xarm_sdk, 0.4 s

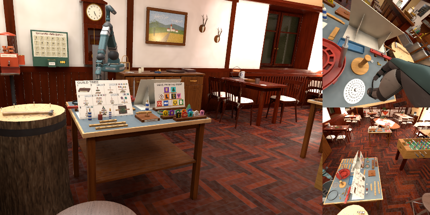R 70 -477 969, 0 17 -98, -1 -98 -17, 15, tips 15 26 124, 16 68 125, 6 43 74. Base. Camera 870 -2635 1311, -9 97 -25, 99 10 5
arm.set_servo_cartesian([69.8, -476.6, 969.3, -170.0, -0.1, -0.8])
arm.set_gripper_position(129)
arm.move_thumb(14.9, 26.0, 124.1)
arm.move_index(15.6, 67.6, 125.0)
arm.move_middle(6.4, 43.4, 74.4)
base.move(0.0, 0.0, 0.0)

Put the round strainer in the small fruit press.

arm.set_servo_cartesian([66.1, -475.6, 871.6, -177.0, -0.1, -1.2])
arm.set_gripper_position(130)
arm.move_thumb(15.1, 26.0, 124.0)
arm.move_index(15.5, 67.6, 125.0)
arm.move_middle(6.5, 43.7, 74.5)
